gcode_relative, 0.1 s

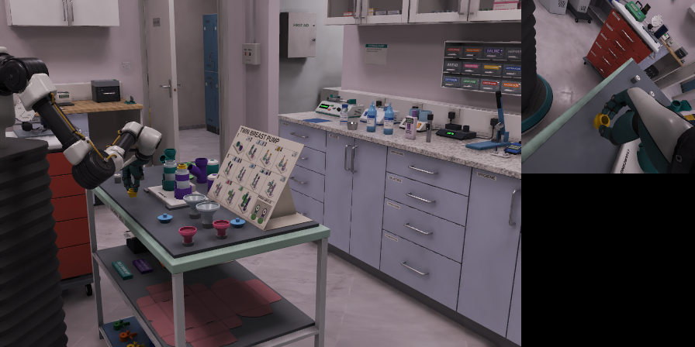R 379 -279 65, 0 0 -100, 43 90 0, 18, tips 15 31 124, 24 66 125, 6 64 125, -10 40 63, -21 39 58. Base. Camera -1215 -1334 613, 91 32 -26, 33 -94 0

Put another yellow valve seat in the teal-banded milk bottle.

G91 G1 X9.4 Y-4.5 Z16.3 A0.1 B-0.1 C-0.7 S3.8
M100 (little) 0.5 -0.8 -1.8
